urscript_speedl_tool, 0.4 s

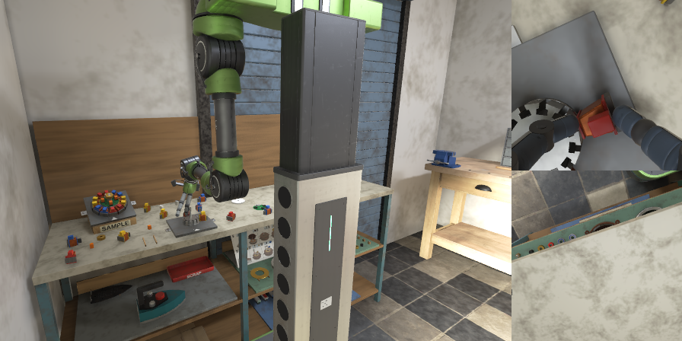R 410 267 1368, 0 100 0, -96 0 -27, 126, tips 0 -75 146, 12 74 147, -12 74 147. L -325 464 1179, -24 97 -4, -1 4 100, 66, tips 0 21 146, 12 -104 128, -12 -20 146. Base. Camera 519, 0 23 97, 100 1 0

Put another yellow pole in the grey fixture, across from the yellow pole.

speedl(in_tool([0.000, 0.000, 0.000, 0.00, 0.00, 0.00]), a=5) # right
rq_move(0) # right
set_thumb([0.000, 0.000, 0.000]) # right
set_index([0.000, 0.000, 0.000]) # right
set_middle([0.000, 0.000, 0.000]) # right
speedl(in_tool([0.102, 0.034, -0.126, 0.10, 0.13, 0.14]), a=5) # left
rq_move(121) # left
set_thumb([0.000, 0.000, 0.000]) # left
set_index([0.000, 0.000, 0.000]) # left
set_middle([0.000, -0.003, -0.001]) # left
set_base([0.000, 0.000, 0.000])
